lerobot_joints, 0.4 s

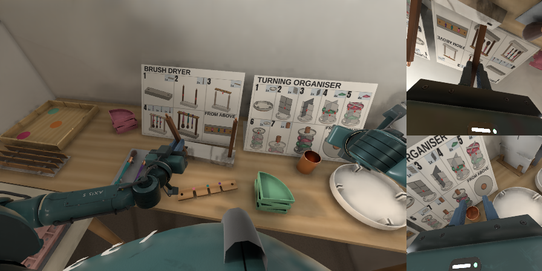R joints 35 58 -44 124 13 -85 -105, 513 -329 212, 75 -33 -57, -41 -91 -2, 37. L joints 24 48 -67 121 -38 -61 98, 482 160 136, 97 -9 -22, 5 99 -16, 13. Torso joints 426. Base. Head 10 46. Camera 109 13 575, 69 12 -72, 17 -99 0
{"right_j1.pos": 34.6, "right_j2.pos": 57.8, "right_j3.pos": -43.8, "right_j4.pos": 124.0, "right_j5.pos": 12.8, "right_j6.pos": -85.1, "right_j7.pos": -105.4, "right_grip.pos": 34, "left_j1.pos": 24.5, "left_j2.pos": 47.8, "left_j3.pos": -67.5, "left_j4.pos": 121.0, "left_j5.pos": -38.1, "left_j6.pos": -60.9, "left_j7.pos": 97.8, "left_grip.pos": 12, "t1.pos": 426.2, "forward.pos": 0.0, "left.pos": 0.0, "turn_left.pos": 0.0, "pan.pos": 9.6, "tilt.pos": 45.8}

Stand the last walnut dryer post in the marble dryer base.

{"right_j1.pos": 34.7, "right_j2.pos": 57.8, "right_j3.pos": -43.8, "right_j4.pos": 124.1, "right_j5.pos": 12.9, "right_j6.pos": -85.1, "right_j7.pos": -105.5, "right_grip.pos": 34, "left_j1.pos": 23.4, "left_j2.pos": 48.0, "left_j3.pos": -67.9, "left_j4.pos": 118.5, "left_j5.pos": -44.8, "left_j6.pos": -57.3, "left_j7.pos": 102.8, "left_grip.pos": 0, "t1.pos": 425.7, "forward.pos": 0.0, "left.pos": 0.0, "turn_left.pos": 0.0, "pan.pos": 9.4, "tilt.pos": 45.7}
